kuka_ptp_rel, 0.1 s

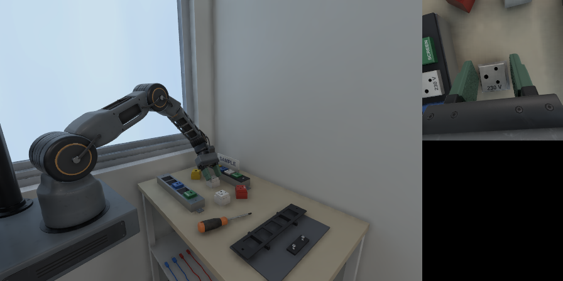R joints -9 59 76 -40 67 -45, 577 -29 53, -13 -63 -77, -98 20 0, 47. Torso joints 520. Base. Camera -28 -588 438, 70 66 -26, 68 -73 -2

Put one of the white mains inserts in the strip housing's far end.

PTP_REL {A1 0.00, A2 -0.09, A3 0.17, A4 -0.04, A5 -0.08, A6 0.07}
GRIP(11.6)
